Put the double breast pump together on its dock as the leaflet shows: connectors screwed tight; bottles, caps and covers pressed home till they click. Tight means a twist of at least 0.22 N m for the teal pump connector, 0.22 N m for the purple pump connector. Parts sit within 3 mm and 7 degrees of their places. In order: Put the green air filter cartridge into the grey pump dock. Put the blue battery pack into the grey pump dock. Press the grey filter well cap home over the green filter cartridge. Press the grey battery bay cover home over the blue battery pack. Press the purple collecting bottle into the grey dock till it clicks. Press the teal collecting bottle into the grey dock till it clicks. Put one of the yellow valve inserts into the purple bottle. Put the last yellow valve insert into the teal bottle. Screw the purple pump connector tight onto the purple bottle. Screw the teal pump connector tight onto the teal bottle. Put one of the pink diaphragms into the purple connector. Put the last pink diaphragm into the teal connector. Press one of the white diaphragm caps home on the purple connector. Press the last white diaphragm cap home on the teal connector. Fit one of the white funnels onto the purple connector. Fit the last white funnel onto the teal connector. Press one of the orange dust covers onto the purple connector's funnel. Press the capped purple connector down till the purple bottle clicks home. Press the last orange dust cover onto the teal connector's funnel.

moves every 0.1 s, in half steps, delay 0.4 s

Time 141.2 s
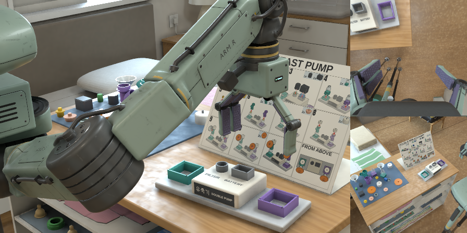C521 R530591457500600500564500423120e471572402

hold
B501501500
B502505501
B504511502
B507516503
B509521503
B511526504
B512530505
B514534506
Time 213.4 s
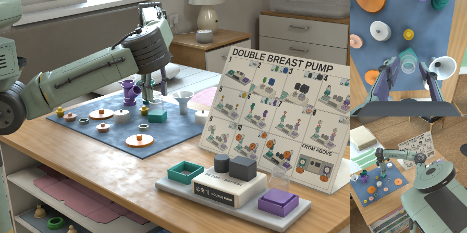C521 R478632653500600500578500563052e479575562

hold
hold
hold
hold
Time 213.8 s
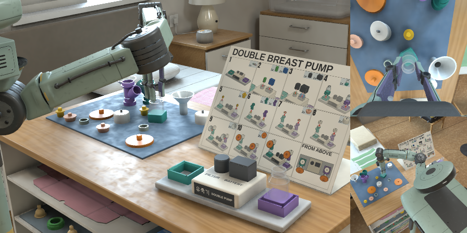C521 R478632653500600500578500563031e479575562

hold
hold
R501472497
R503446487
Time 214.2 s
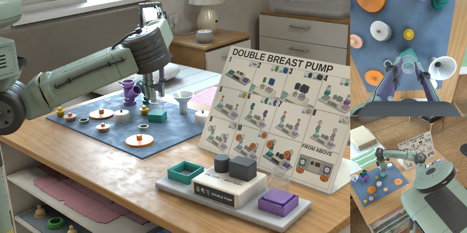C521 R478631653500600500578500563030e479575563

R509444452500504500500
R516460418500508500500e495476417
R522474399500512500500e494480400
R521484392498512501500e490490397
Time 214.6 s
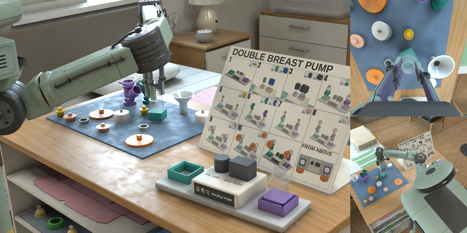C521 R478628652500600500578500563030e479575562

R520492391498510501500e485498397
R521492392498510501500e480500400
R521492392498512501500e475502403
R522492390499510503500e469506404
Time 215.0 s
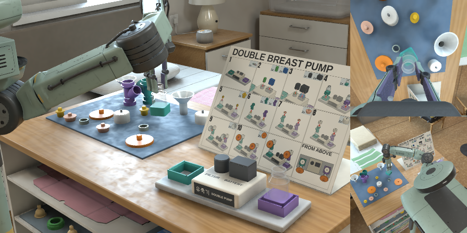C521 R482620635501600501581499558030e478570548

R521492392499510503500e464506408
R522492394498510501500e461506415
R521492392498510501500e456510415
R521492392498510501500e454514420
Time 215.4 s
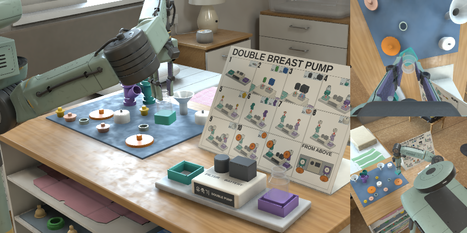C521 R486618612500600501586499551030e474570526

R521492392498512501500e450514425
R521494392498510501500e448514430
R521492392498510501500e447514435
R522492394498510501500e446510442
